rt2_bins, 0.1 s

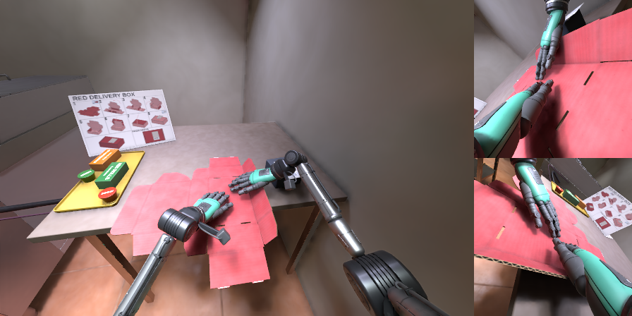R 570 -176 808, 2 5 -100, 38 92 6, 28, tips 56 104 74, 26 141 100, 5 154 101, -17 145 98, -40 123 85. L 493 -10 791, 16 -8 -98, -85 49 -17, 30, tips 56 -104 74, 27 -143 96, 4 -154 101, -18 -145 97, -40 -123 85. Base. Head -10 26. Camera 157 -16 1286, 81 -16 -56, -18 -98 3

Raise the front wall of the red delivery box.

0 128 128 128 128 128 128 181 128 128 128 128 130 126 128 128 128 128 128 128 128 128 128 128 128 128 128 128 128 217 128 128 128 128 128 128 128 128 128 128 128 128 128 128 128 128 128 128 128 128
